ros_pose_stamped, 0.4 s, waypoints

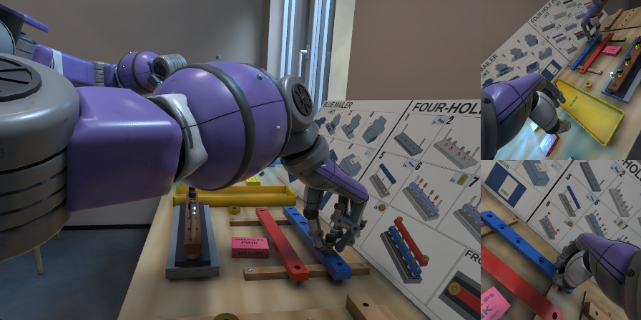R 663 -125 45, 0 0 -100, 99 13 0, 12, tips 15 33 124, 24 59 125, 6 61 125, -10 42 56. L 495 247 133, 0 0 -100, -89 45 0, 36, tips 15 -21 124, 24 -72 125, 6 -72 125, -10 -40 66. Base. Camera 448 -521 247, 18 97 -19, 98 -18 4
right_pose: {position: {x: 0.6629, y: -0.1251, z: 0.0449}, orientation: {x: -0.658, y: -0.753, z: 0.001, w: 0.001}}
right_gripper: {position: 0.0122}
right_thumb: {thumb_x: 0.0148, thumb_y: 0.0330, thumb_z: 0.1241}
right_index: {index_x: 0.0240, index_y: 0.0592, index_z: 0.1251}
right_middle: {middle_x: 0.0057, middle_y: 0.0611, middle_z: 0.1252}
right_ring: {ring_x: -0.0100, ring_y: 0.0424, ring_z: 0.0562}
left_pose: {position: {x: 0.4954, y: 0.2473, z: 0.1331}, orientation: {x: -0.525, y: 0.851, z: 0.001, w: 0.002}}
left_gripper: {position: 0.0356}
left_thumb: {thumb_x: 0.0147, thumb_y: -0.0215, thumb_z: 0.1242}
left_index: {index_x: 0.0238, index_y: -0.0724, index_z: 0.1251}
left_middle: {middle_x: 0.0060, middle_y: -0.0717, middle_z: 0.1252}
left_ring: {ring_x: -0.0100, ring_y: -0.0405, ring_z: 0.0659}
base: {forward: 0.0000, left: 0.0000, turn_left: 0.000}

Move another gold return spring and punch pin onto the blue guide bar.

right_pose: {position: {x: 0.6629, y: -0.1251, z: 0.0470}, orientation: {x: -0.658, y: -0.753, z: 0.001, w: 0.001}}
right_gripper: {position: 0.0203}
right_thumb: {thumb_x: 0.0148, thumb_y: 0.0290, thumb_z: 0.1240}
right_index: {index_x: 0.0240, index_y: 0.0645, index_z: 0.1251}
right_middle: {middle_x: 0.0067, middle_y: 0.0652, middle_z: 0.1252}
right_ring: {ring_x: -0.0100, ring_y: 0.0405, ring_z: 0.0646}
left_pose: {position: {x: 0.4956, y: 0.2471, z: 0.1331}, orientation: {x: -0.525, y: 0.851, z: 0.002, w: 0.002}}
left_thumb: {thumb_x: 0.0148, thumb_y: -0.0210, thumb_z: 0.1242}
left_index: {index_x: 0.0233, index_y: -0.0730, index_z: 0.1251}
left_ring: {ring_x: -0.0101, ring_y: -0.0409, ring_z: 0.0656}
base: {forward: -0.0001, left: 0.0000, turn_left: 0.000}
